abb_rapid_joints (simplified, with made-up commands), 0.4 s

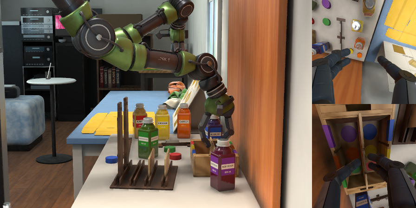R joints -24 28 53 -16 -52 -150, 617 0 76, -14 0 -99, -99 0 14, 15, tips 0 -16 145, 12 16 147, -12 16 147. L joints 17 17 103 -43 -109 -115, 513 423 282, 0 0 -100, -17 98 0, 60, tips 0 39 146, 12 -38 147, -12 -38 147. Torso joints 771. Base. Camera 475 -1487 425, -2 99 -15, 100 2 0
T_ROB_R: MoveAbsJ [-23.9,27.9,53.1,-15.7,-52.1,-149.6], v10, fine, tool0;
T_ROB_R: g_MoveTo 14.8;
T_ROB_R: Set_thumb [0.0,-15.8,145.2];
T_ROB_R: Set_index [11.5,16.1,146.9];
T_ROB_R: Set_middle [-11.5,16.0,146.9];
T_ROB_L: MoveAbsJ [16.6,17.0,103.4,-42.5,-108.7,-115.0], v10, fine, tool0;
T_ROB_L: g_MoveTo 59.8;
T_ROB_L: Set_thumb [0.0,39.1,145.5];
T_ROB_L: Set_index [11.5,-37.8,146.5];
T_ROB_L: Set_middle [-11.5,-37.8,146.5];
Set_torso [771.4];
Set_base [0.0,0.0,0.0];

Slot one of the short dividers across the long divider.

T_ROB_R: MoveAbsJ [-23.9,25.9,59.4,-15.1,-55.9,-150.9], v80, fine, tool0;
T_ROB_R: g_MoveTo 18.1;
T_ROB_R: Set_thumb [0.0,-18.0,145.2];
T_ROB_R: Set_index [11.5,17.1,146.9];
T_ROB_R: Set_middle [-11.5,17.0,146.9];
T_ROB_L: MoveAbsJ [16.6,17.0,103.4,-42.5,-108.8,-115.0], v10, fine, tool0;
T_ROB_L: g_MoveTo 60.2;
T_ROB_L: Set_thumb [0.0,39.4,144.9];
T_ROB_L: Set_index [11.5,-37.7,146.3];
T_ROB_L: Set_middle [-11.5,-37.7,146.3];
Set_base [0.0,-0.2,0.0];
